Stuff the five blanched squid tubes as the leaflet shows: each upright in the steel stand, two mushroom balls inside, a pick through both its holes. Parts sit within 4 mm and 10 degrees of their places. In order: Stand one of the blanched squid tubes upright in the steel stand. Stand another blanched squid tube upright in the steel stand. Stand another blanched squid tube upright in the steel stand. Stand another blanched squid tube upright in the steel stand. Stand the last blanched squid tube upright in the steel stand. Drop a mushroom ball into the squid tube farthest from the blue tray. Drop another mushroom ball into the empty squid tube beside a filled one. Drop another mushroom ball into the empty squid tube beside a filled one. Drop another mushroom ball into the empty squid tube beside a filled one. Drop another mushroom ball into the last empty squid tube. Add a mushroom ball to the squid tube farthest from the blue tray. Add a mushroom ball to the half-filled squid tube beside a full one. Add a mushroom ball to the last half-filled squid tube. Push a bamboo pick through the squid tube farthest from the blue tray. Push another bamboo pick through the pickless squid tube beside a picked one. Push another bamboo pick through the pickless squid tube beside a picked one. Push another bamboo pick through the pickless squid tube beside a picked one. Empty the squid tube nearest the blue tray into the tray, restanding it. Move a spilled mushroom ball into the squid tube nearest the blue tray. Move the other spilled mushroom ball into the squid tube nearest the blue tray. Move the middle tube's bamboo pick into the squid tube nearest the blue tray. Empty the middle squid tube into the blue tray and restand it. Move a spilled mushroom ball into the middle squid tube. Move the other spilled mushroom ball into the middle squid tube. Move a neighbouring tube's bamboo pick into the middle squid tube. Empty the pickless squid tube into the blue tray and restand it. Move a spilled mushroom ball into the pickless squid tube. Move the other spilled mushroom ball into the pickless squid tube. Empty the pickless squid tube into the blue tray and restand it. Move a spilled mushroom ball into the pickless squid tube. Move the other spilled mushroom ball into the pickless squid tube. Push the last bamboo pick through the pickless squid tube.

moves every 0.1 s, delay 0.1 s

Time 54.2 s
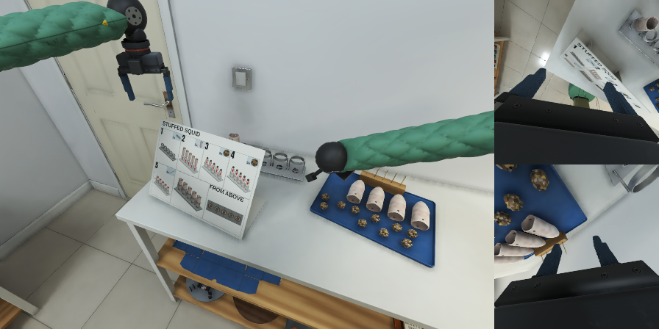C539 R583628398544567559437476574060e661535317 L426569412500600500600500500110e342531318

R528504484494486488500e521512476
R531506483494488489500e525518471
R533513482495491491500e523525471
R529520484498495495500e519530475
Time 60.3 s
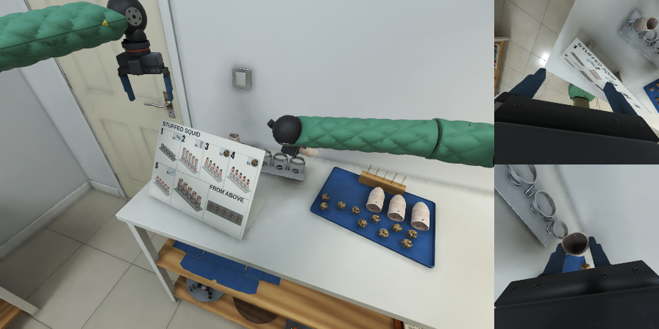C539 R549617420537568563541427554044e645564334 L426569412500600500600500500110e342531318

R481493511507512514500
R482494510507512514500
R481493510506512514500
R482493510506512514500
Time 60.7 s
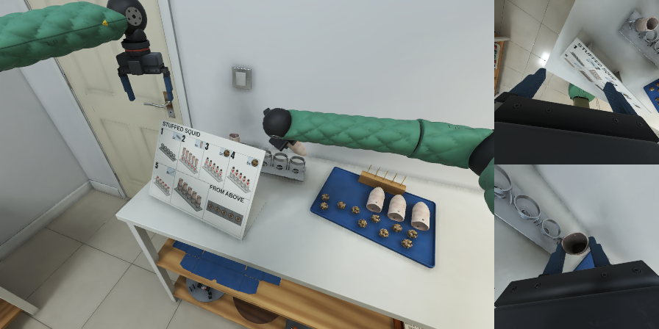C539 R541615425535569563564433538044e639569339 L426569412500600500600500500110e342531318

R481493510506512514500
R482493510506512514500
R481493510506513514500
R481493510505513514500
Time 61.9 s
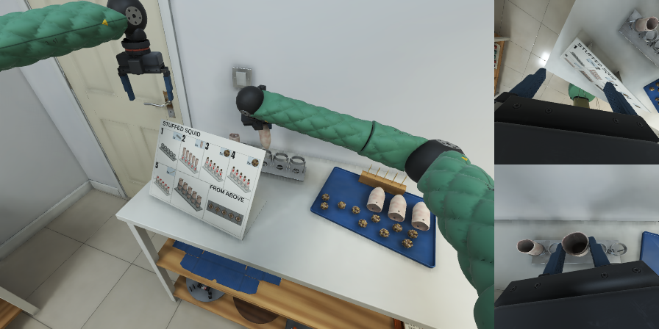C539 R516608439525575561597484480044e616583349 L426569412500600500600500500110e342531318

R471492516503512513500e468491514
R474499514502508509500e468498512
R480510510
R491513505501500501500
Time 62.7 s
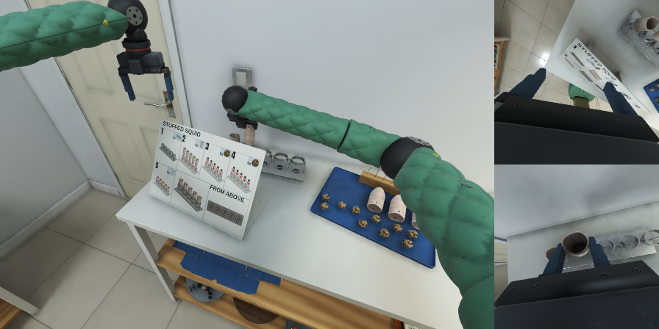C539 R504612447522577560594500466044e603584354 L427569412500600500600500500110e342531318

R500502498
hold
hold
hold
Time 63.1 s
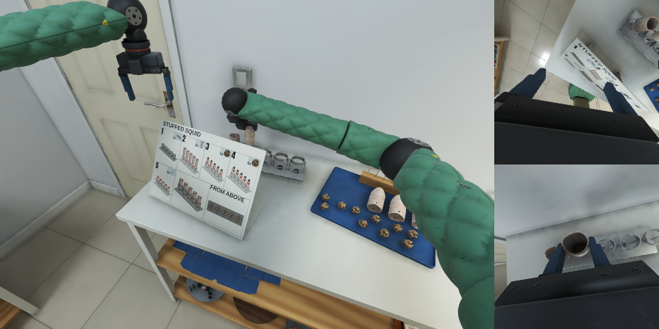C539 R503614447522577560594500466044e603585354 L426569412500600500600500500110e343531318

hold
R501498499
R501498499
R502497499
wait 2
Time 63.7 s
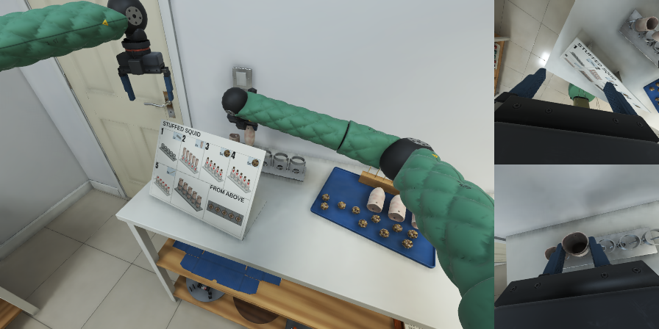C539 R504613447522577560594500466044e603585354 L426569412500600500600500500110e342531318

hold
R501502499
R502505499501499500500
R502509499
R502511499501499499500
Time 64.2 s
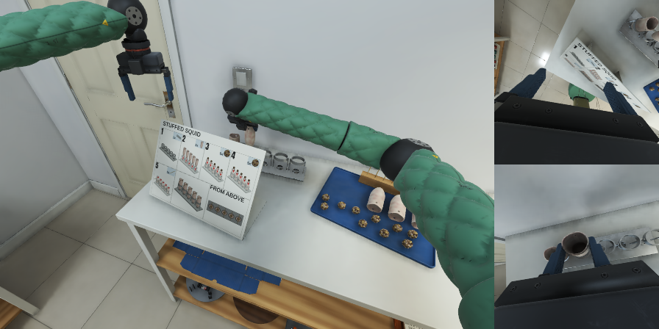C539 R504615447522576561594500467044e603585353 L427569412500600500600500500110e342531318

R501513499
R501512499500500500500
R501513499
R501513498
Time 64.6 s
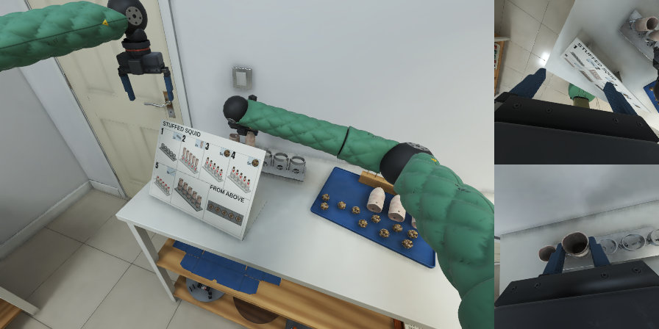C539 R504620447522576561595499467044e603588353 L426569412500600500600500500110e342531318

R501513498
R501510498
R501505499
hold
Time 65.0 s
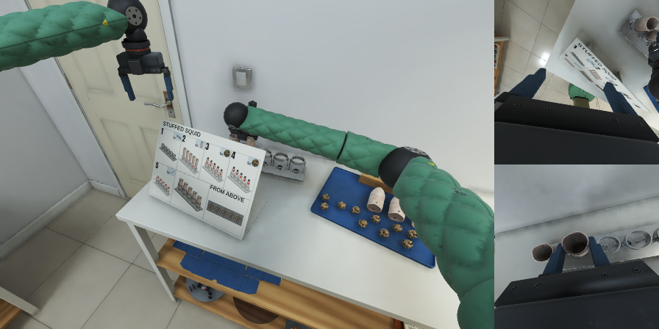C539 R504625447522575562594499467044e603591352 L426569412500600500600500500110e342531318

hold
hold
R501500500
R501495500
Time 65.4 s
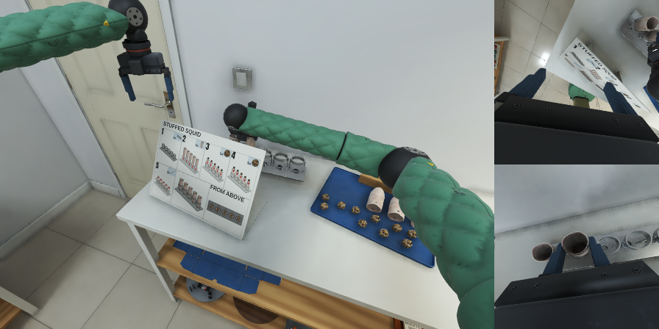C539 R504625447522575562595499467044e603591353 L427569412500600500600500500110e343531319

R501491499
R501487498
R501487497
R501490498
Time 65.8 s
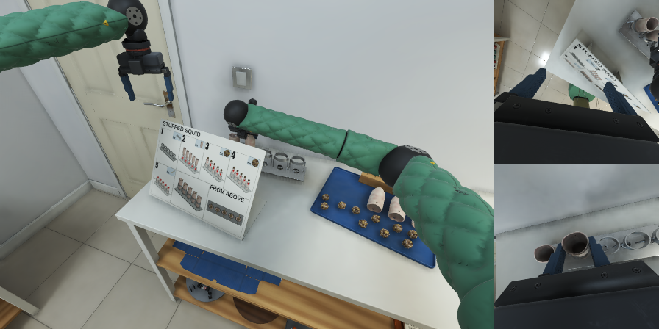C539 R504624447522576561595499467044e603589352 L427570412500600500600500500110e342531318

R501493499
R501495499
R501496499
hold
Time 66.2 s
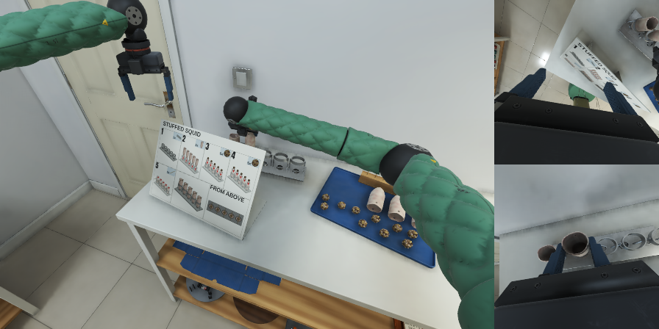C539 R504620447522576561595499467044e603588353 L426569412500600500600500500110e342531318

R501498499
hold
hold
R500501499
R500505499
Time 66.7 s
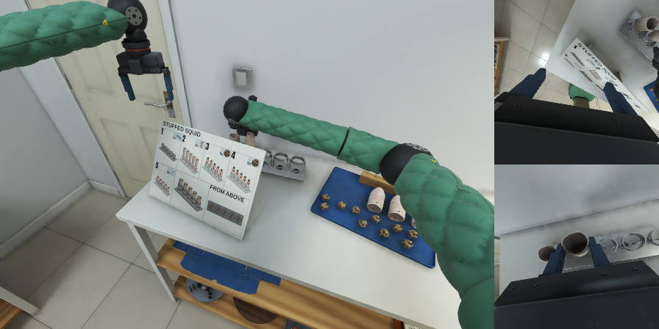C539 R504620447522576561595499467044e603588353 L426569412500600500600500500110e342531318

R500509499
R501511498
R501511498
R501509499
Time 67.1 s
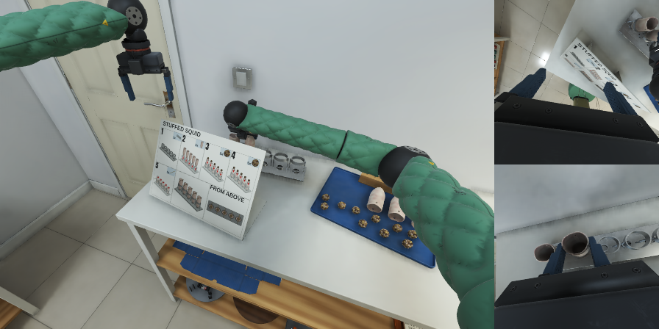C539 R504625447522576561595499467044e603590352 L427569412500600500600500500110e342531318

R501505499
hold
R501505500
hold
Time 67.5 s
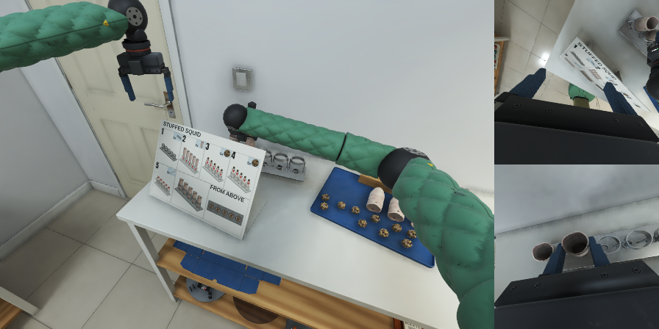C539 R504625447522575563595499467044e603591353 L426569412500600500600500500110e343531319

hold
R501501500
R501496500
R501491500
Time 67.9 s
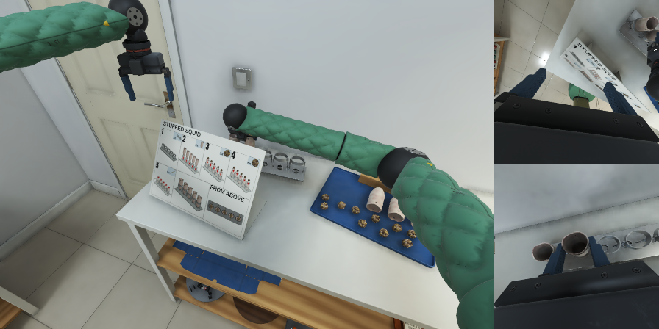C539 R504625447522575562594499467044e603591353 L427570412500600500600500500110e343531319

R501487499
R501487497
R501490497
R501493498
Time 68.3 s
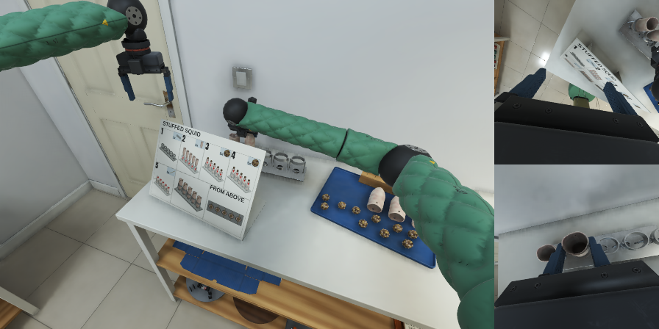C539 R504622447522576561595499467044e603589352 L426569412500600500600500500110e342531318

R501495499
R501497500
hold
hold
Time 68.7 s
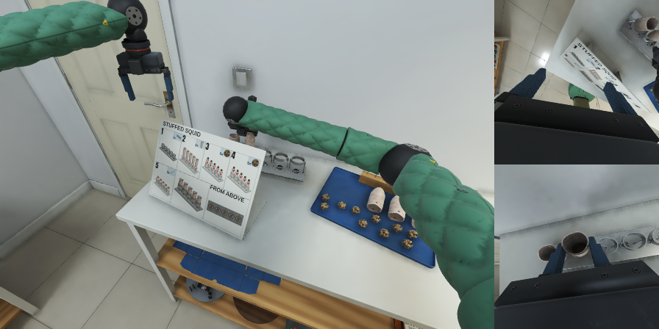C539 R504620447522576561595499467044e603589353 L426569412500600500600500500110e342531318

hold
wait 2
R501501498
R501505498500499500500
R501509498
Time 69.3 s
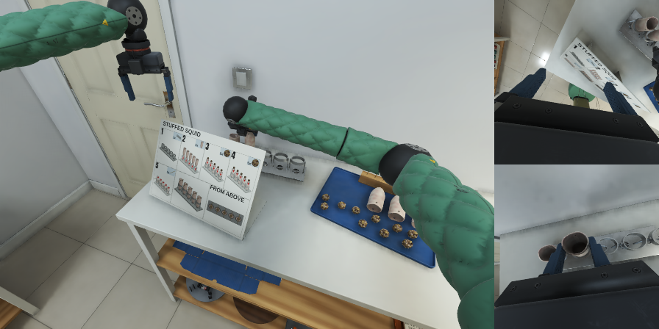C539 R504621447522576561595499467044e603589353 L426569412500600500600500500110e342531318

R501510499
R501510499
R501509498
R501505498
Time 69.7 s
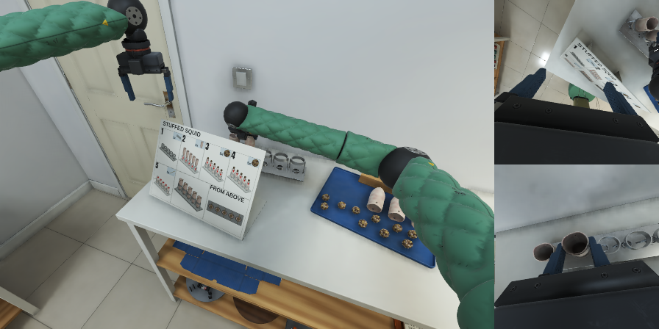C539 R504625447521576561595499468044e603591352 L427569412500600500600500500110e342531318

hold
hold
Re494497503
Re496487505
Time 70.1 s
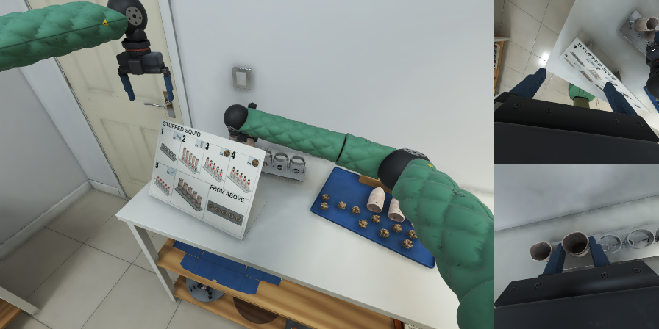C539 R504627447521576561595499468044e603592352 L426569412500600500600500500110e342531318

Re498475507
Re498468508
Re496468508
Re495470507
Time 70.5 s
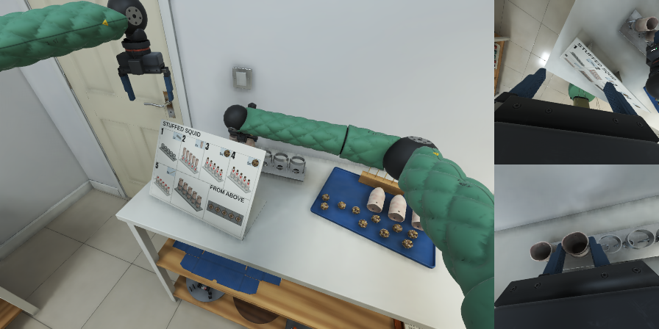C539 R504627447521576562595499468044e605582354 L426569412500600500600500500110e342531318

Re493469507
Re491468507
Re490469506
Re489470505
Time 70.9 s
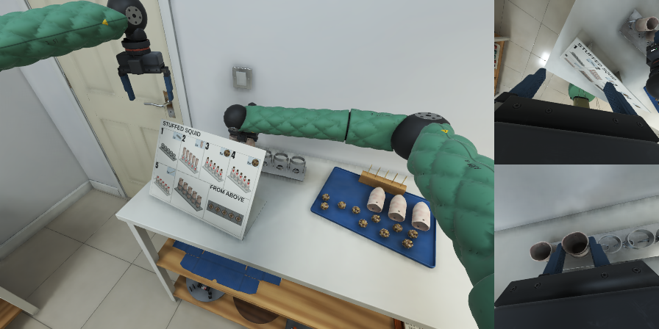C539 R504627447521576562595499468044e605567356 L426569412500600500600500500110e342531318

Re487470505 Le505504507
Re487478504 Le505507507
hold
hold
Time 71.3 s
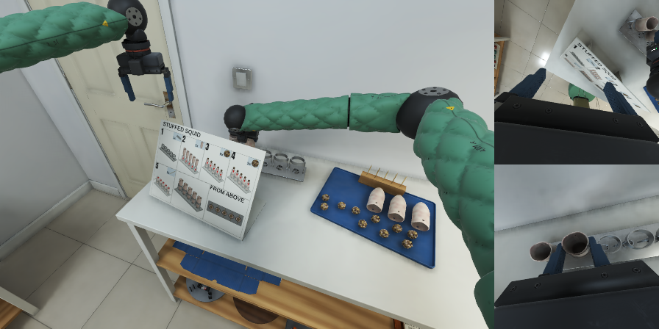C539 R504627447521576562595499468044e602554357 L427570412500600500600500500110e342532318

hold
hold
hold
R500502499
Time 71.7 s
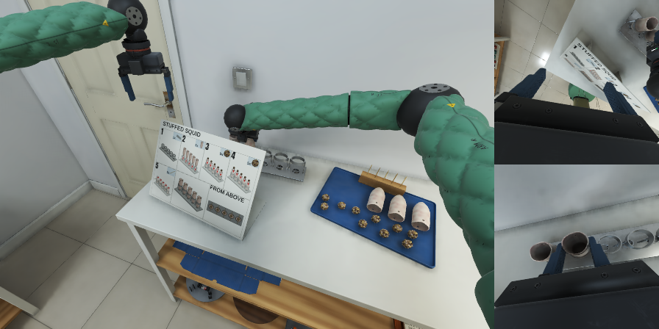C539 R504627447521576561595499468044e602553357 L427569412500600500600500500110e342532318

R500507499
R501509499
R502507499
R501503499
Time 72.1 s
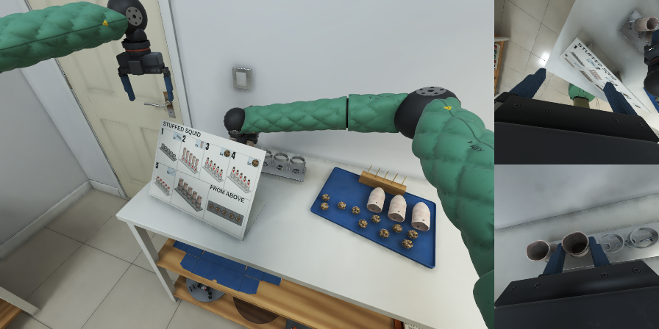C539 R504631447521576561595499468044e602555357 L427570412500600500600500500110e342532318

R501500499500500500513
hold
hold
hold
